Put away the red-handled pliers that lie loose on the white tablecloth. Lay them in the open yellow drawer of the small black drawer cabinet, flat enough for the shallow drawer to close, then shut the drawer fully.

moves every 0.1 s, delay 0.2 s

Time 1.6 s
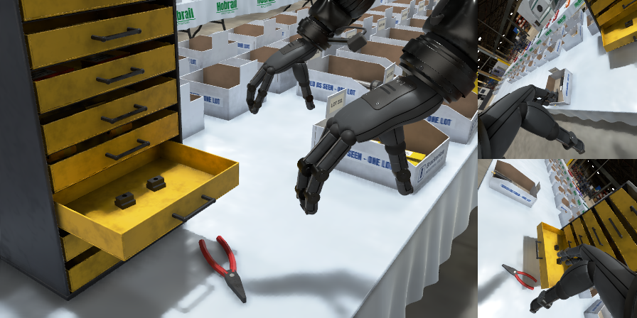C526 R518575457499600501401499484081t513490603i518589604m503590605r489590602e596478447 L528560356501600499599499516080t513510603i518411604m503411605r489410602e602470319

hold
R500505499
R500513499m500499500
R498524498501501501500
R497536497t500501500i500499500r500499500
R498539496
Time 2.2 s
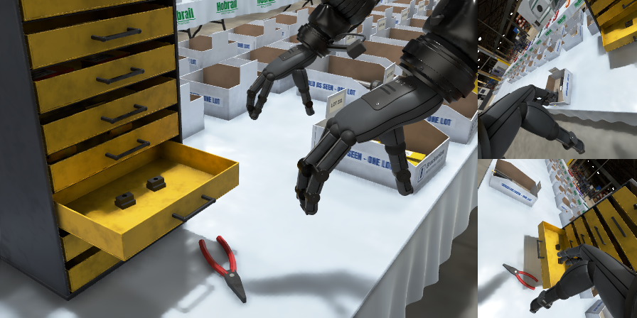C526 R517579457499600501401499484081t513490603i518589604m503589605r489590602e595479448 L528561356501600499599499516080t513510603i518411604m503411605r489410602e602470320

R499534496
R499528497501501501500
R498528498 L501499500
R497537497
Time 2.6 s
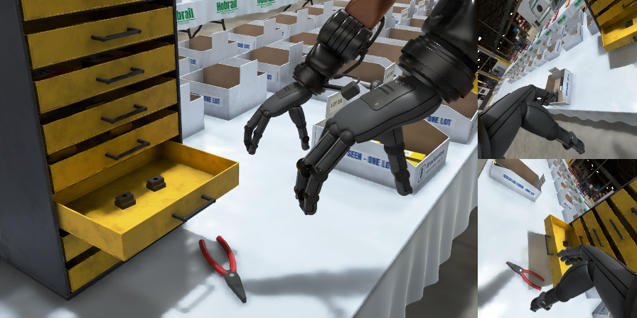C526 R517595455499600501401499485081t513491603i518588604m503589605r489589602e593491463 L527561356501600499599499516080t513510603i518411604m503411605r489410602e602470319

R496546495501501501500m500499500
R496549494501501502500
R496548495501501502500r500499500
R494549497
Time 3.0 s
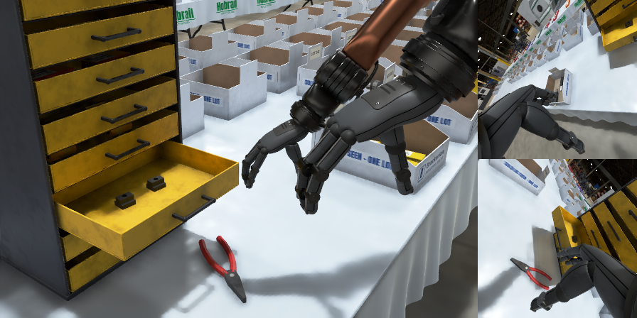C526 R515613454498600503401498487081t513491603i518588604m503588605r489589602e596514479 L527560356501600499599499516080t513510603i518411604m503411605r489410602e602470319

R490548498501501501500e492554505
R486547500501501501500e491554500
R482545502501501501500i500499501
R479541505501501501500
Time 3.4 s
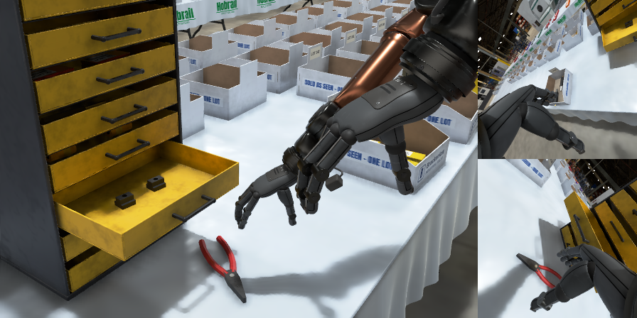C526 R512634453496600504401497488081t513491603i518588604m503588605r490588602e593539484 L528560356501600499599499516080t513510603i518411604m503411605r489410602e602469320

R478532506501501501500
R482523506
R488513504
R494505502
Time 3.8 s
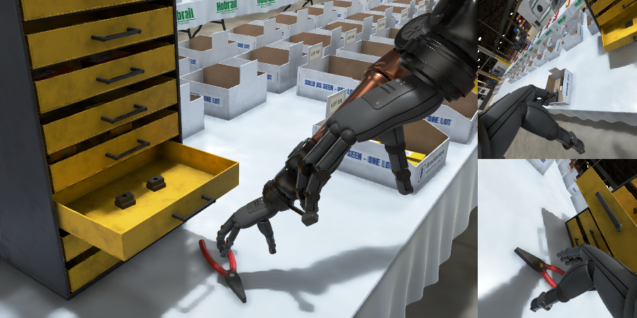C526 R502650456495600505401496490081t513491603i518587605m503588605r490588602e586556481 L528560356501600499599499516080t513510603i518411604m503411605r489410602e602470319

hold
R500500500
hold
R499500501
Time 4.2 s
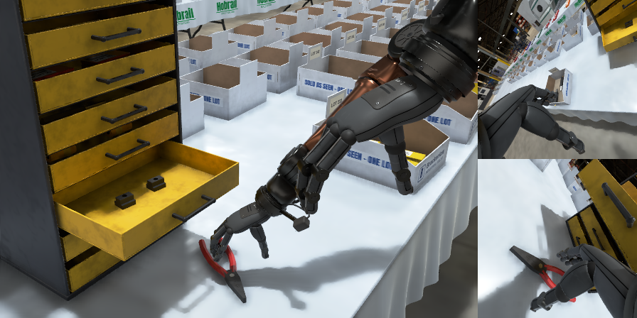C526 R500653456495600505401496490081t513491603i518587605m503588605r490588602e583558479 L528560356501600499599499516080t513510603i518411604m503411605r489410602e602470319

R495503505
R491507510
R486511514
R484513517
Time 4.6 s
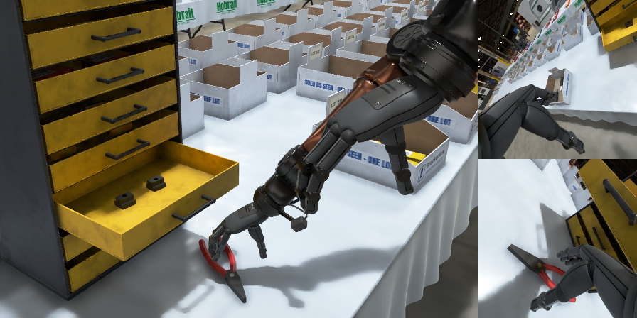C526 R499654458495600505401496490081t513491603i518587605m503588605r490588602e582559478 L528560356501600499599499516080t513510603i518411604m503411605r489410602e602470319

R485513517
R489512515
R494510511
R497508507
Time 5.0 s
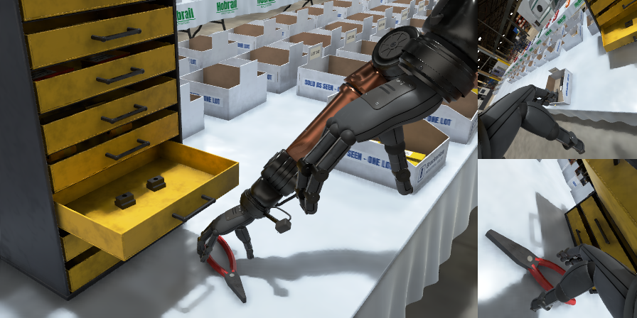C526 R492660465495600505401496490081t513491603i518587605m503588605r490588602e574560474 L527560356501600499599499516080t513510603i518411604m503411605r489410602e602470319

R499504504
hold
hold
Rt500509501i500495500m500495500r500495500
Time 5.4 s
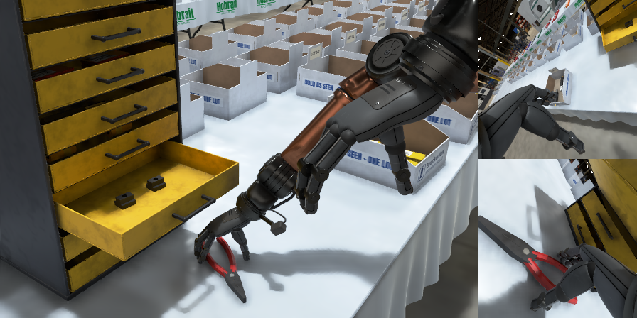C526 R491662468495600505401496490081t513491603i518587605m503588605r490588602e571562471 L528560356501600499599499516080t513510603i518411604m503411605r489410602e602470319

hold
Rt500508501i500495500m500495500r500495500
Rt500506500i500495500m500495500r500495500
Rt500505500i500495500m500495500r500501500
Rt500505500i500495500m500495500r500502500
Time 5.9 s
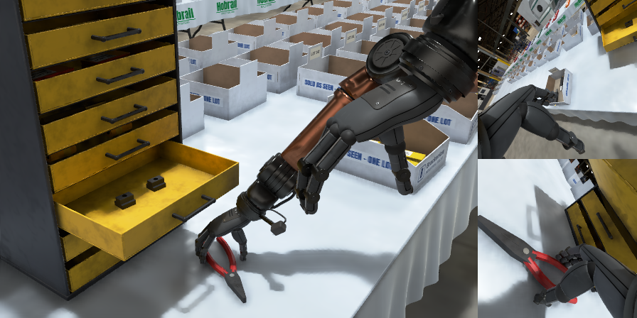C526 R491662468495600505401496490070t513499604i518581605m503583605r490583602e571562471 L528560356501600499599499516080t513510603i518411604m503411605r489410602e602470319

Rt500506500i500495500m500495500r500502500
Rt500505500i500495500m500499500
Rt500505500i500495500m500501500
Rt500501500i500499500m500499500
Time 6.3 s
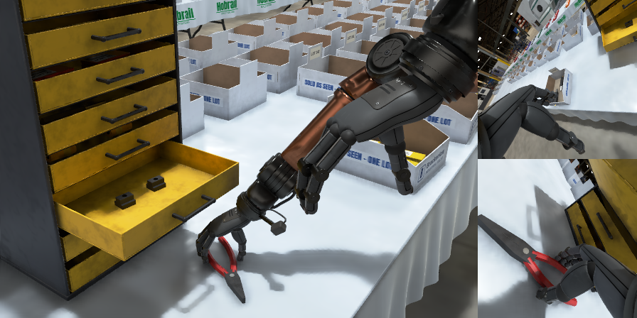C526 R491662468495600505401496490058t513506604i518575605m503578605r490584602e571562471 L528560356501600499599499516080t513510603i518411604m503411605r489410602e602470319

Rt501519498i500489500m500493500r500497500
Rt503536491i500479498m500488499r500495501
R500499499t504545484i499473495m500485498r500493501
R501495499i499473495r500494500
R504490497t504544483i499470494m500482497
R511485492i499470493r500495500e520495515
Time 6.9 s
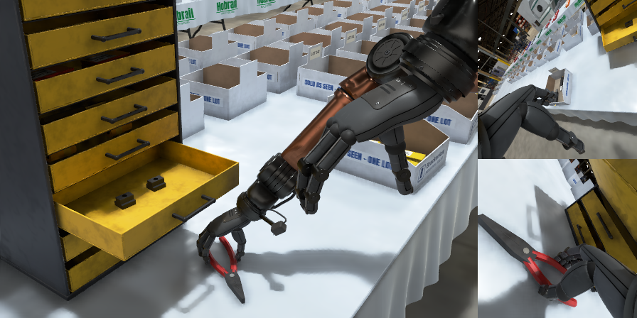C526 R491662468495600505401496490051t513511604i518573605m503576605r489580603e571562471 L528560356501600499599499516080t513510603i518411604m503411605r489410602e602470319

R519481486r500494500e526494519
R523480484
R521481484
R512489490
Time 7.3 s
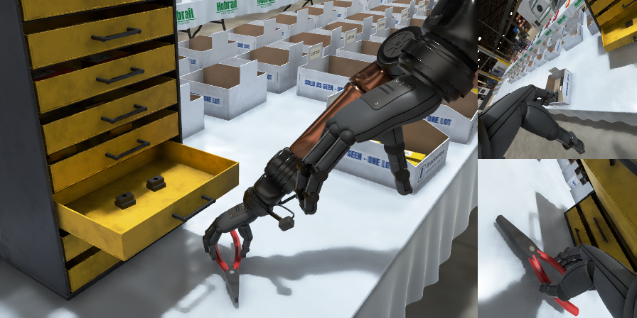C526 R496657464496600505401496490048t513513604i518571605m502575605r489576603e579560476 L527560356501600499599499516080t513510603i518411604m503411605r489410602e602470319

R504496496500500500500
hold
hold
R505492496500502500500
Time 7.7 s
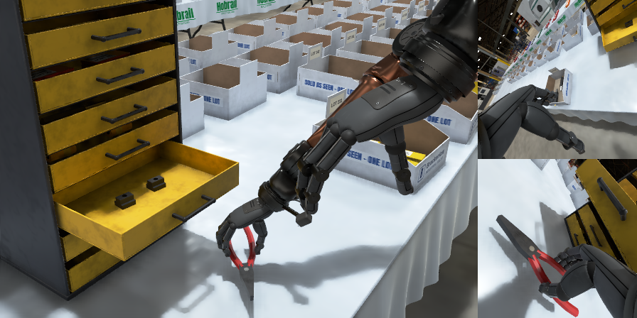C526 R502652460495600506401496490047t514513605i518571605m502575605r489576602e585558480 L528560356501600499599499516080t513510603i518411604m503411605r489410602e602470319

R511483492499506500500
R516471488499510500500
R517461484499513500500e520487510
R513454482499516500500t502543483i499472494m502483497r501495500e513483507
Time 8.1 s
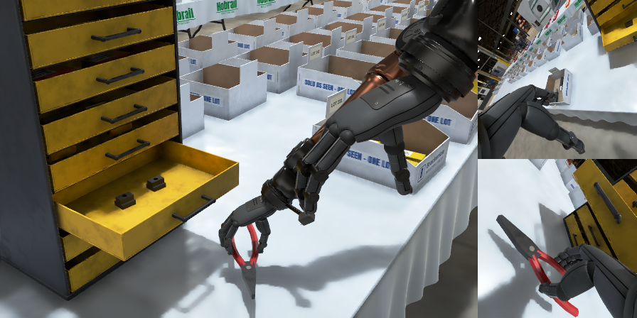C526 R504649458495600505400496494047t514513605i518571605m502575605r489576602e588557482 L527561356501600499599499516080t513510603i518411604m503411605r489410602e602470320

R507450483499518500500e503479503
R500449484498518500500e494477499
R494450486498518499500e487474495
R487449488499518500500e481475492
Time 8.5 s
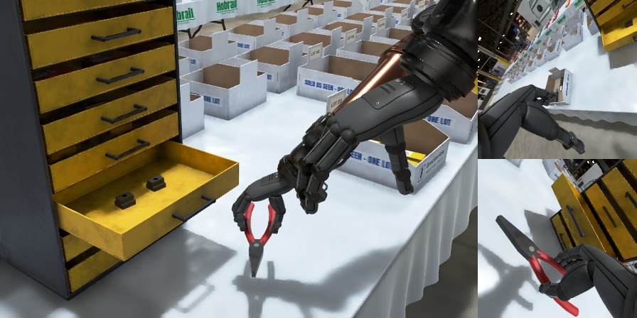C526 R509630451496600505402495518048t513512605i518570605m503575605r490576602e593550485 L528560356501600499599499516080t513510603i518411604m503411605r489410602e602470319

R480452490499518500500e477477489
R469459496499516500500e473483486
R459469503499513500500e471490484
R452483510499509500500e471499483
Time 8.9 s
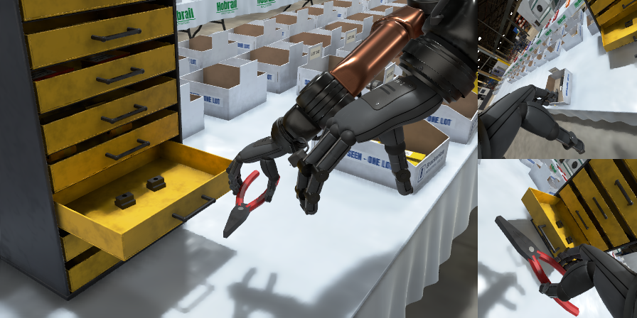C526 R505609446497600503410496544048t513512605i518570605m503575605r490576602e586539482 L528561356501600499599499516080t513510603i518411604m503411605r489410602e603470319

R449493515500505501500e470507481
R448499517500503501500e470510479
R451502517500503501500e470512477
R458510515501502501500e474518478
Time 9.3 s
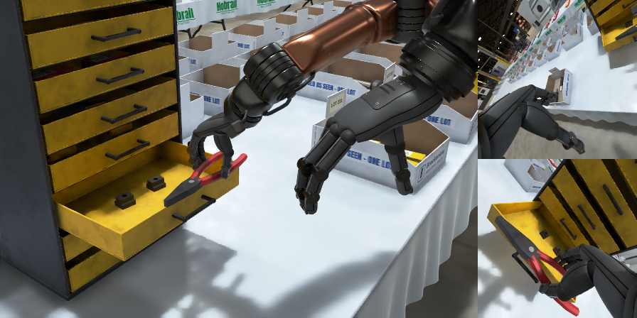C526 R485601450498600502418497556048t513512605i518570605m503575605r490576602e573539474 L527561356501600499599499516080t513510603i518411604m503411605r489410602e602470320

R467521512501501501500
R482532507
R493536503
R499532501
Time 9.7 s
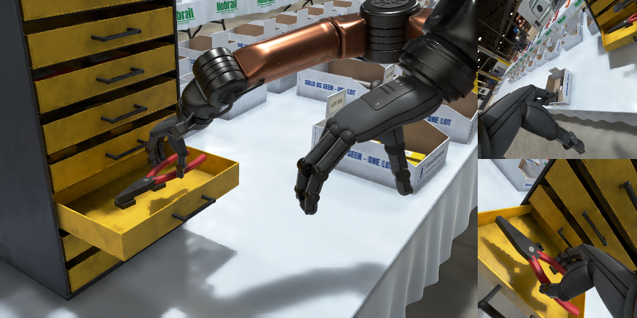C526 R466606456498600501420497559048t513512605i518570605m503575605r490576602e561546464 L527561356501600499599499516080t513510603i518411604m503411605r489410602e602470319

R500524500
R500517500
R500510500t501534489i499479496m501487498r500496500
R501505500t500512499i500493500m501496500r500499500
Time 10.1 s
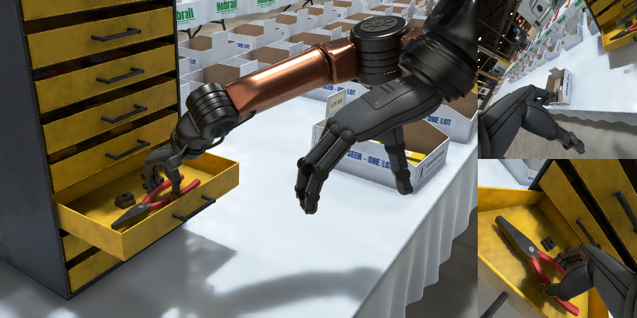C526 R464619457497600502420497559048t513512605i518570605m503575605r490576602e559553461 L528560356501600499599499516080t513510603i518411604m503411605r489410602e602470319

Rt500499500i500501500m500501500r500501500
Rt500497500i500503500m500503500r500503500
Rt500496499i500505500m500505500r500505500
Rt500485499i500512500m500512500r500511500
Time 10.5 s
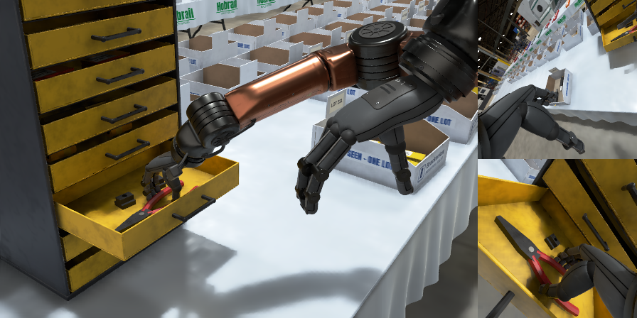C526 R464622457497600502420496559051t512510605i518571605m503575605r490576602e559555461 L528560356501600499599499516080t513510603i518411604m503411605r489410602e602470319

Rt500485499i500508500m500508500r500507500
Rt500488499i500501500m500501500r500500499
Rt500499500i500496500m500493500r500494500
Rt500504501r500494500
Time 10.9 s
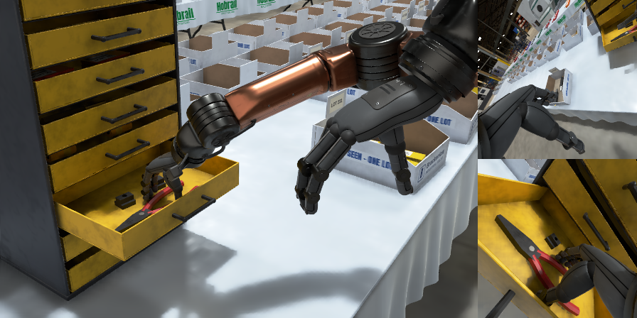C526 R464622457497600502420496559073t512498604i518582606m503586606r489586603e559555461 L528560356501600499599499516080t513510603i518411604m503411605r489410602e602470319

Rt500505501
hold
Rt500503500
hold
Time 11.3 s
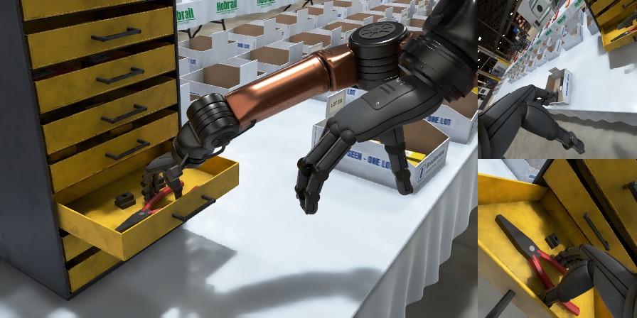C526 R464622457497600502420496559068t512498604i518578606m503579606r490579602e559555461 L528560356501600499599499516080t513510603i518411604m503411605r489410602e602470319

hold
Rt500501500
hold
R500498500e502503501
R500490500
R501480500
R500467500
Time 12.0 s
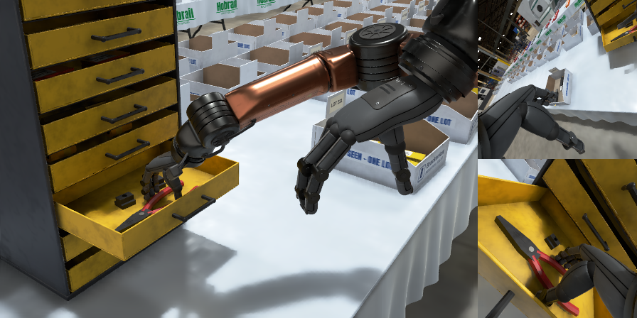C526 R464622457497600502420496559065t512501604i518578606m503579606r490579602e559555461 L528560356501600499599499516080t513510603i518411604m503411605r489410602e602470319

R502460498
R508464493501500500500e506480508
R516476488501500501500
R528488479502500502500
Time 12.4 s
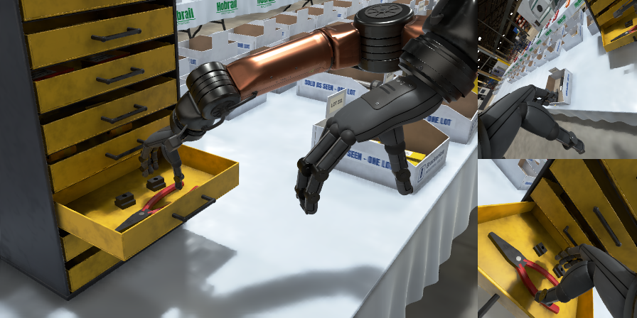C526 R465607456497600502420496559065t512501604i518578606m503579606r490579602e560548463 L528560356501600499599499516080t513510603i518411604m503411605r489410602e602470319

R537495471502500503500
R542499467502500504500e516494514
R543501465503500504500e512497510
R541505466503499504500e506501505 Le500499500
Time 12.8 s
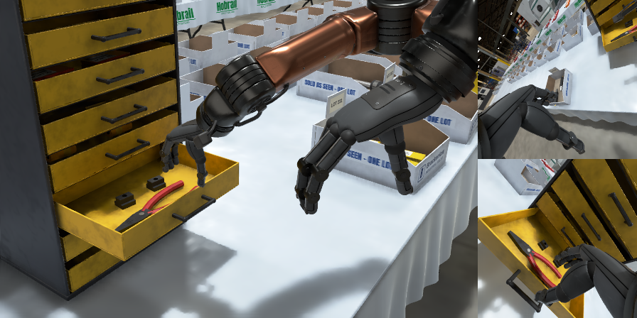C526 R478603446493600506420491559065t512501604i518578606m503579606r490579602e566541468 L528560356501600499599499516080t513510603i518411604m503411605r489410602e602470319

R537511470502499503500e502506502
R526521479501500502500e498514500
R516531487501500501500e496523496
R507535494
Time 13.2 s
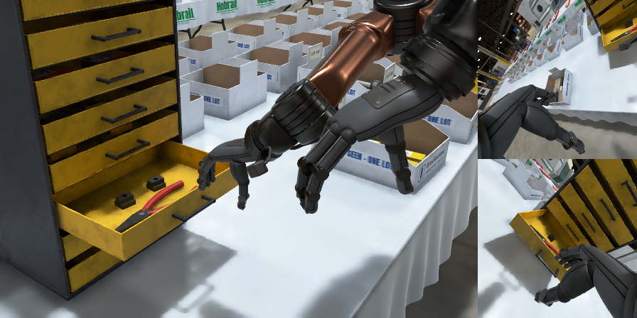C526 R494606433486599509420483558065t512501604i518578606m503579606r490579602e569542471 L528560356501600499599499516080t513510603i518411604m503411605r489410602e602470319

R500533500
R493526505
R487514509
R485506512e499504499
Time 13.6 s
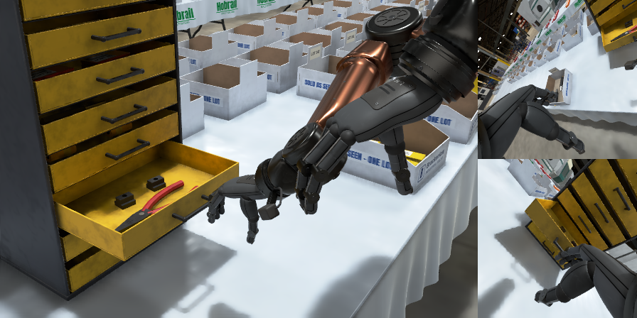C526 R496620431486598510420483558065t512501604i518578606m503579606r490579602e568551470 L528561356501600499599499516080t513510603i518411604m503411605r489410602e602469320

R482501513e499503499
R477499517e498502498
R471499520
R469500522m501502499
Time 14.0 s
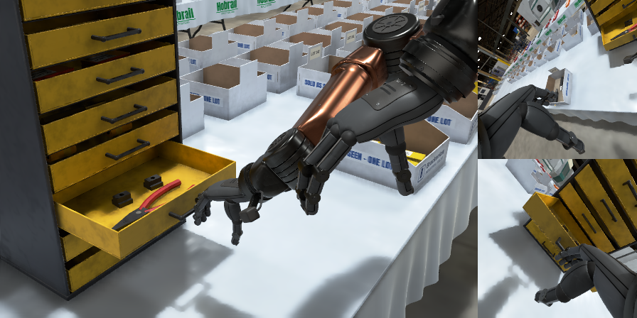C526 R489623436486598510420483558064t512501604i518578606m503577606r490579602e567553469 L528560356501600499599499516080t513510603i518411604m503411605r489410602e602470319

R469500522
R469499523
R469499522e492505491
R472499520m500503500
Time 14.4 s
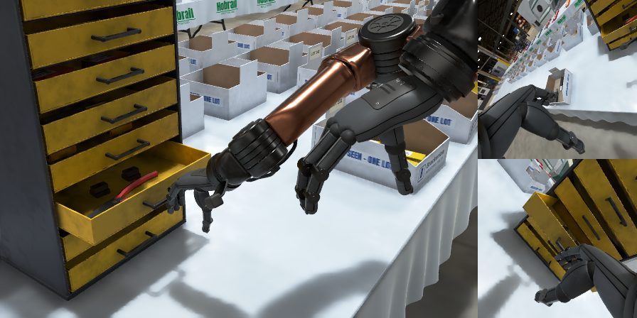C526 R475623446486599510420483558064t512501604i518578606m504577605r490579602e564553466 L528560356501600499599499516080t513510603i518411604m503411605r489410602e602470320

R476499517
R482498513
R488499509m500503500
R493500505
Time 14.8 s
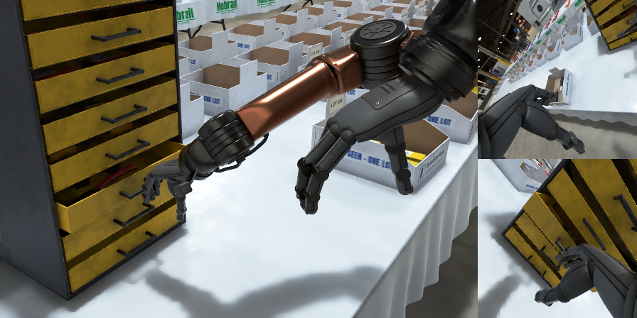C526 R464623454486599510420483558064t512501604i518578606m504578605r490579602e560555462 L528560356501600499599499516080t513510603i518411604m503411605r489410602e602470319

R495500503m499503500
R496500502
R497500502
R497500503
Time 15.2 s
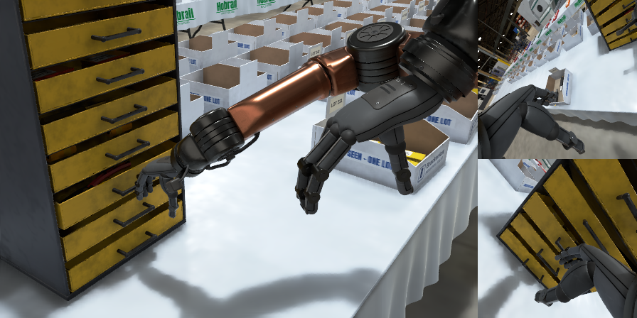C526 R461623456486599510420483558065t512501604i518578606m503579605r490579602e558555460 L528560356501600499599499516080t513510603i518411604m503411605r489410602e602470319

R497499503m500501500
R498499502
R498499502
hold
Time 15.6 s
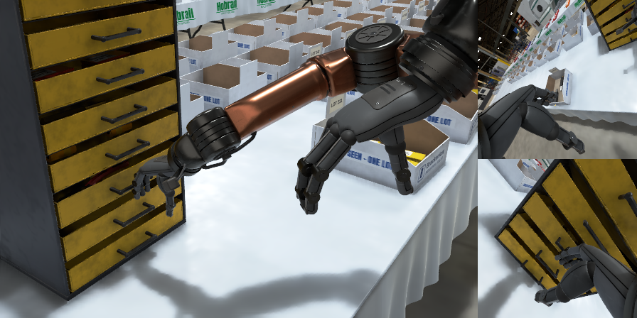C526 R460623457486599510420483558065t512501604i518578606m503579605r490579602e557556459 L528560356501600499599499516080t513510603i518411604m503411605r489410602e602470319

R499500501
hold
Rm500503500
R501500500
R506499496m500504500
R512498492t500496500i500503500m500507500r500503500
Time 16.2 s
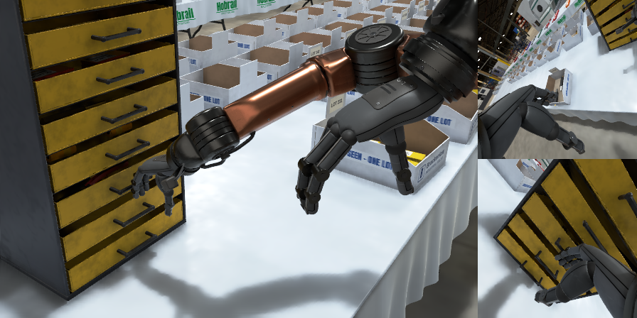C526 R459623457486599510420483558064t512501604i518578606m503577605r490579602e557556458 L528560356501600499599499516080t513510603i518411604m503411605r489410602e602470319

R522495485m500503500e510495513
R529491479t500494500i500505500m500504500r500506500e515492517
R532483477i500504500
R532479477t500495499i500506499m500505500r500506500
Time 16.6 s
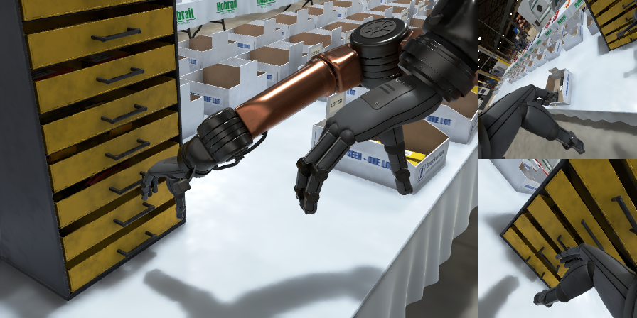C526 R466621453486599510420483558072t512497604i518581606m503583605r489582602e560554462 L527560356501600499599499516080t513510603i518411604m503411605r489410602e602470319

R530476479t500496499
R526477482t500496499i500504499m500504500r500504500
R519482487e506490506
R512488492e505495504
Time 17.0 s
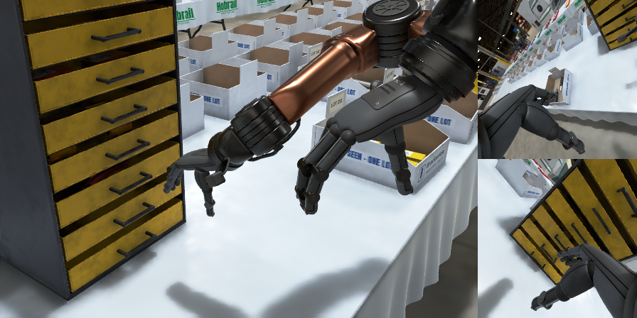C526 R479612443485598510420482558081t512492604i518588605m503588605r489588602e565547468 L528560356501600499599499516080t513510603i518411604m503411605r489410602e602470320

R505495496e501497501
hold
hold
hold
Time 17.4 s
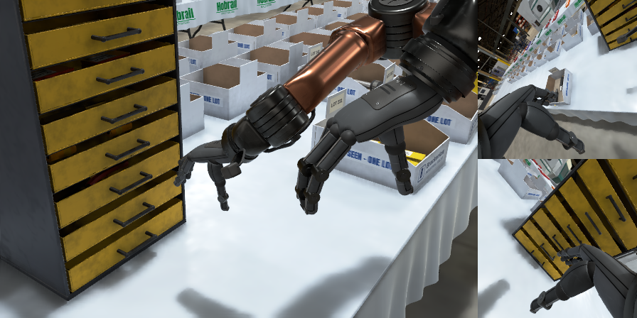C526 R483608440486598510420482558081t512490603i518589604m503589606r489590602e567543470 L528560356501600499599499516080t513510603i518411604m503411605r489410602e602470320

hold
hold
hold
hold
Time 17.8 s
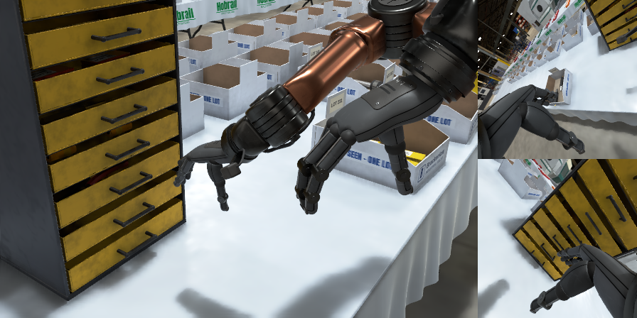C526 R483608440486598510420483558081t512490603i518589604m503589606r489590602e567543470 L528560356501600499599499516080t513510603i518411604m503411605r489410602e602470320

hold
hold
R501499500
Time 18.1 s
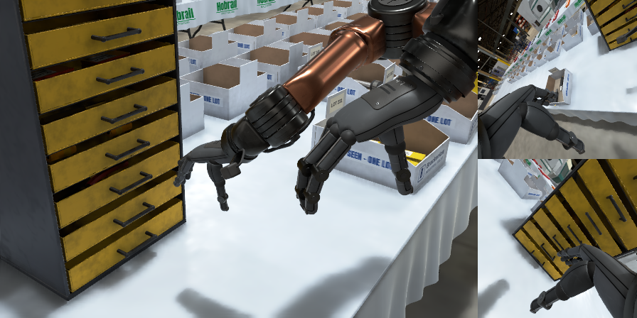C526 R483608440486598510420483558081t512490603i518589604m503589606r489590602e567543470 L528560356501600499599499516080t513510603i518411604m503411605r489410602e602470320

hold
hold
hold
R500500500
done
